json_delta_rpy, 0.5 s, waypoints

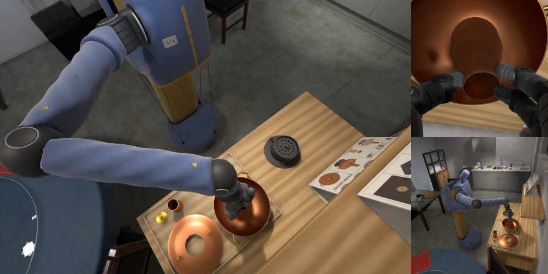R 870 -238 166, 21 16 -97, -26 96 10, 38, tips 0 -31 176, 15 30 177, -15 30 178. Base. Camera 869 -348 978, -37 20 -91, 61 79 -8

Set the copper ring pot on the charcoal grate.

{"arm": {"position": {"x": -6.4, "y": -1.3, "z": 31.9}, "rotation": {"roll": 0.1, "pitch": -0.1, "yaw": 0.0}, "grip": 0.15, "thumb": {"thumb_x": 0.0, "thumb_y": 22.9, "thumb_z": -8.0}, "index": {"index_x": 0.0, "index_y": -16.9, "index_z": -5.0}, "middle": {"middle_x": 0.0, "middle_y": -18.8, "middle_z": -5.1}}}
